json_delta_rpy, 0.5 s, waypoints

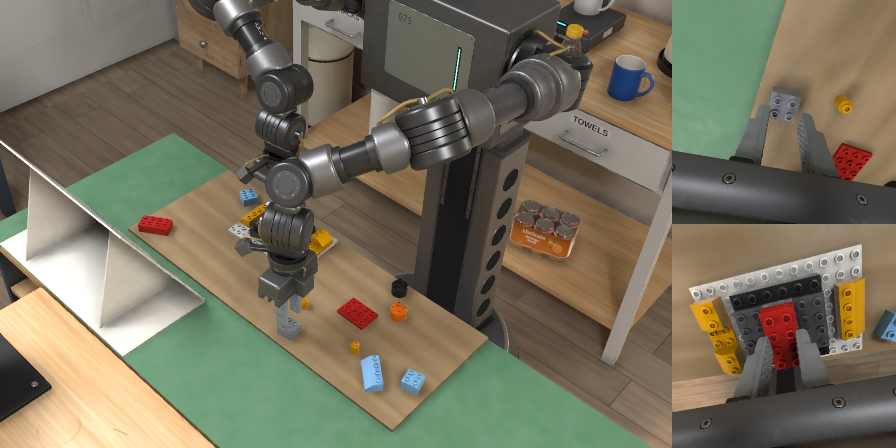R 470 -68 77, 0 0 -100, 8 -100 0, 25. L 637 131 61, 0 0 -100, -99 -16 0, 29. Base. Camera 1321 879 1172, -55 -51 -66, -70 71 3

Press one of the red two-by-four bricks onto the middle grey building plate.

{"right": {"position": {"x": 0.5, "y": 0.1, "z": -9.2}, "grip": 0.00}, "left": {"position": {"x": 0.0, "y": 0.1, "z": -0.1}}}
